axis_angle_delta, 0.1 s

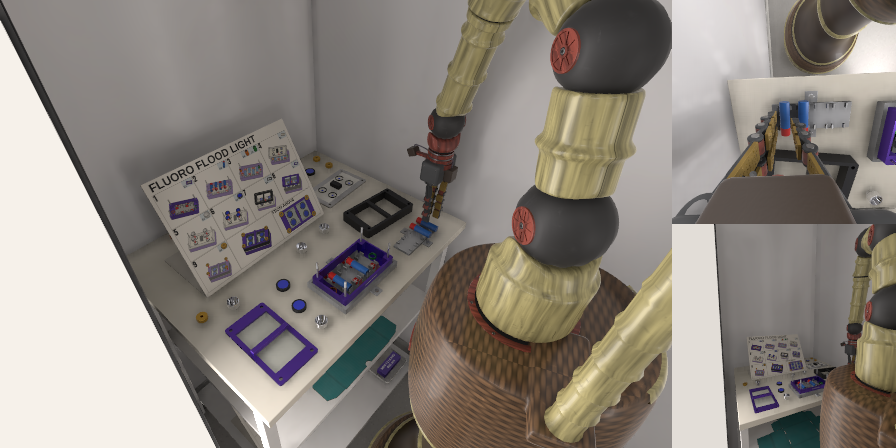R 254 -390 60, -1 0 -100, 33 94 0, 22. Base. Camera 166 514 775, 29 -70 -66, -93 -38 0

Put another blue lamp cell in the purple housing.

position: 0.0 0.0 -0.2; rotation: -0.70 -0.07 0.71 0.2
